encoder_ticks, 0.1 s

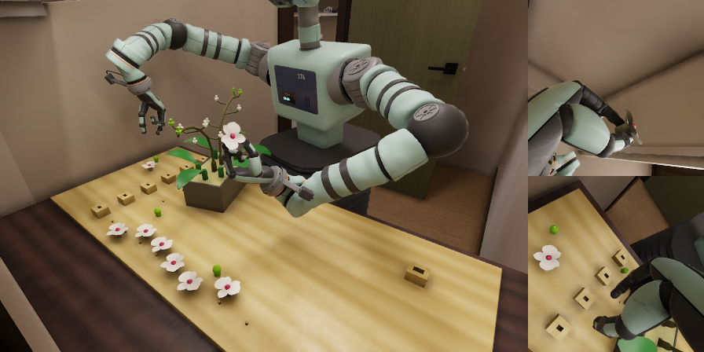R joints 113 51 -96 80 159 -110 -113, 539 -150 182, 35 18 -92, -90 -21 -38, 17, tips 13 19 105, 12 61 105, 6 36 62. L joints 68 77 -94 116 -55 -98 -1, 505 258 272, 17 -13 98, -90 39 21, 2, tips 13 -29 104, 13 -51 105, 6 -38 53. Torso joints 209. Base. Camera 759 692 474, -52 -70 -49, -80 61 -3
3332,2633,953,2960,3860,798,760,17,13,19,105,12,61,105,6,36,62,2827,2929,982,3367,1425,934,2032,2,13,-29,104,13,-51,105,6,-38,53,209,0,0,2048

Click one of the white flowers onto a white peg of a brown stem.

3332,2634,953,2961,3860,798,760,18,13,18,105,12,61,105,6,36,62,2875,2929,952,3356,1364,977,1954,0,14,-37,102,15,-44,102,6,-38,53,209,0,0,2048
